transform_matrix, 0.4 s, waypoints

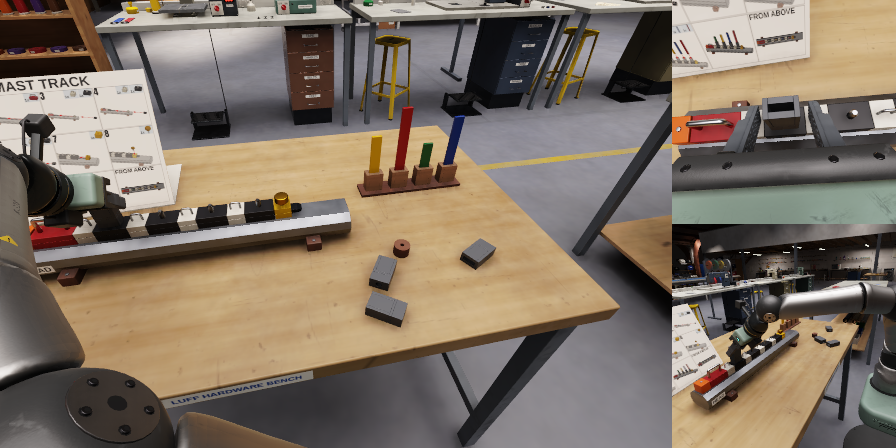R 529 463 982, 71 2 -71, 2 -100 0, 52. Base. Head -10 41. Camera 16 136 1330, 74 -13 -66, -17 -99 0
matrix: 0.708 0.025 0.706 0.529 0.017 -1.000 0.018 0.463 0.706 0.000 -0.708 0.982; gripper: 0.052
base: 0.000 0.000 0.000
head: -0.168 0.714

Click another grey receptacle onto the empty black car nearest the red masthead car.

matrix: 0.711 0.032 0.703 0.521 0.022 -0.999 0.023 0.464 0.703 -0.001 -0.711 0.990
